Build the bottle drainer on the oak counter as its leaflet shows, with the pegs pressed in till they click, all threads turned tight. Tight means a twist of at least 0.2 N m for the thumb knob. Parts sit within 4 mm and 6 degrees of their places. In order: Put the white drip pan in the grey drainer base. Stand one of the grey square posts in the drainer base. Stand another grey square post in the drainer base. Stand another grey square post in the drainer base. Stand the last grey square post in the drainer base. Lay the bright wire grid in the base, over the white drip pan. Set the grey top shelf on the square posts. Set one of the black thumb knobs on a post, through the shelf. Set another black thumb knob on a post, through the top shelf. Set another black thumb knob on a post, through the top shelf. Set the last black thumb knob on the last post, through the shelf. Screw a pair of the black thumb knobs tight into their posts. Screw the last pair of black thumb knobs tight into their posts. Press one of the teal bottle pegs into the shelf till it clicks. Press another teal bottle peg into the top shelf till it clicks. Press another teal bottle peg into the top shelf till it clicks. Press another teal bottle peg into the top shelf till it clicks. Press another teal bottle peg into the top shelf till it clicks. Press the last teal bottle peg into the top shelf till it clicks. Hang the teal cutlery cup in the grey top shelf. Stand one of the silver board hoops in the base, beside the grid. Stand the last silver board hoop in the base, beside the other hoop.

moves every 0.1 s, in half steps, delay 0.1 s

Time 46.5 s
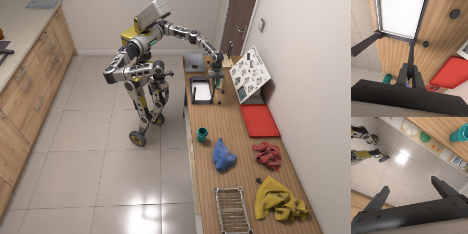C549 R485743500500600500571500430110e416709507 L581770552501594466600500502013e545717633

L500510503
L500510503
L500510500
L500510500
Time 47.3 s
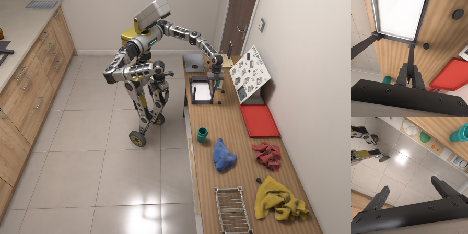C549 R485743500500600500571500430110e416709507 L581774552501594466600500502013e545719633

L500510500
L499506501500500500515
hold
L501502501
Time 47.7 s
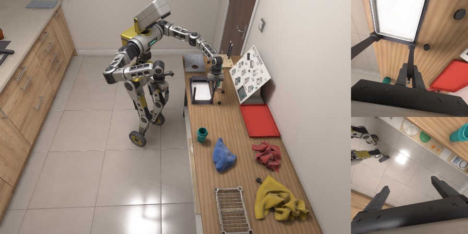C549 R485743500500600500571500430110e416709507 L581776552501594466600500502029e545720634

hold
hold
hold
L499478507
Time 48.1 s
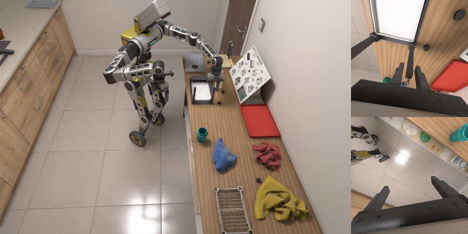C549 R485743500500600500571500430110e416709507 L581776552501594466600500502028e545720633

L502456518500498500500e516464527
L512444539500490500500e526456550
L522448560500482500500e532460573
L533458584499474501500e537464591
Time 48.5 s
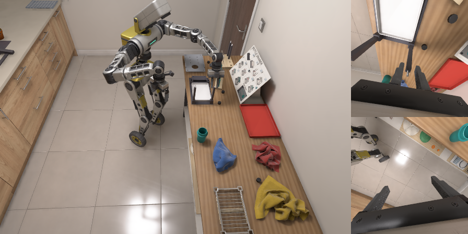C549 R485743500500600500571500430110e416708507 L582769556502594466600500505028e548714639

L539472598499468501507e533470601
L539482607501464501500e524478601
L540486608501464501500e516482596
L541490607501464501500e506480592
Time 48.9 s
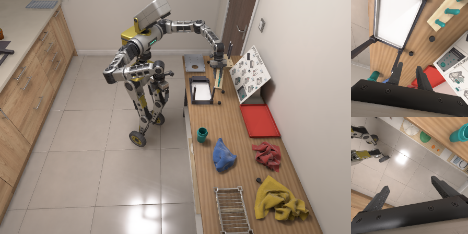C549 R485742500500600500571500430110e416708507 L590761579511594467595500531035e556707666

L541494607500464500500
L540496608500464500500
L540498611501466501500
L542498610501466501500e489496575
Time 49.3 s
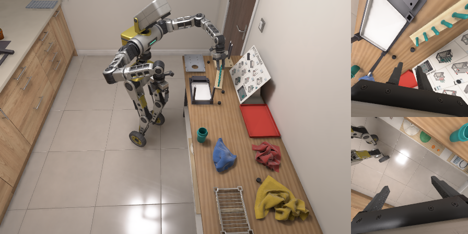C549 R485743500500600500571500430110e416708507 L599760602519594471583500555035e555705684

L540500608500464500500e486496570
L540502608500464500500e484502565
L539502610501464501500e483506561
L540500608501464501500e481508557
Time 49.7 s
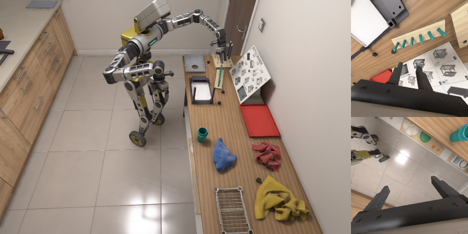C549 R485743500500600500571500430110e416709507 L607760623525594476568500573035e553705696

L540502611501464499500e481506551
L540504611500464500500
L540502608500464500500
L540502608501464501500
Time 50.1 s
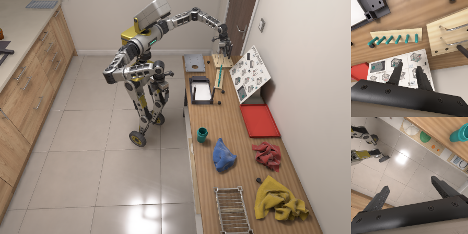C549 R485743500500600500571500430110e416708507 L617760650531594484543501590035e548707710

L539502610501464501500
L539502610500464500500
L537502611501464499500e486500520
L537502608501466499500
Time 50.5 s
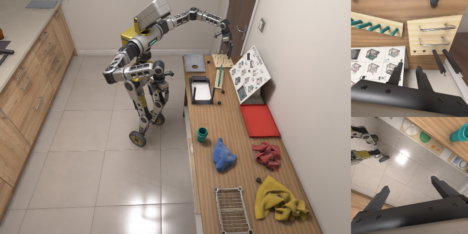C549 R485743500500600500571500430110e416709507 L625761673533594493518501598035e545709715

L536500601501468499500
L528502580500474500500
L519500558500480500500
L510500530
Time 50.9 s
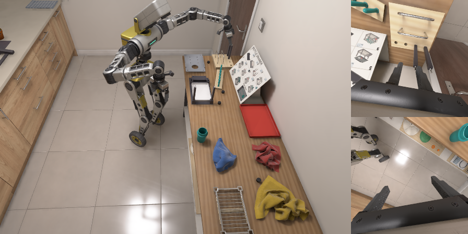C549 R485742500500600500571500430110e416709507 L631761691534594500498501600035e545710716

hold
hold
hold
hold
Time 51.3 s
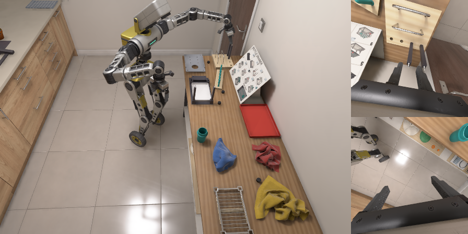C549 R485743500500600500571500430110e416709507 L633761695534594502494501600035e545710715

hold
L510524501
L518548501
L521556501500498500500
L518550501
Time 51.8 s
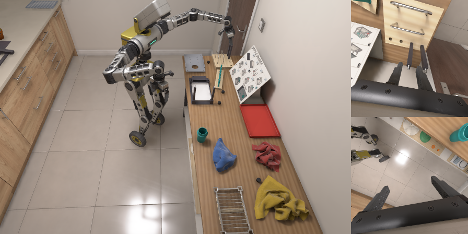C549 R485743500500600500571500430110e416709507 L635766695534594502494500600035e546712713

L516542501
L513534501
L508518500
hold
